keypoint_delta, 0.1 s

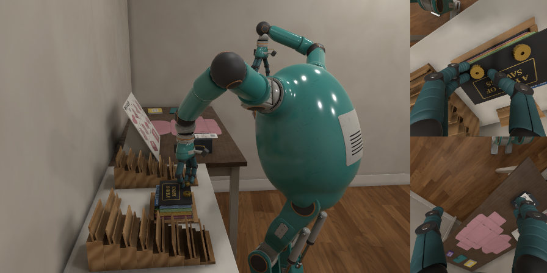R 293 209 1859, 0 100 1, -64 0 -77, 126, tips 0 -75 146, 12 74 147, -12 74 147. L -64 496 1134, -1 100 1, -41 1 -91, 31, tips 0 25 145, 12 -24 147, -12 -24 147. Base. Camera 576, 0 28 96, 100 -1 0

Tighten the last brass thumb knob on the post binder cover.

R500500500 L500500500503501508497501492t500496500i500506500m500505500 B500500500
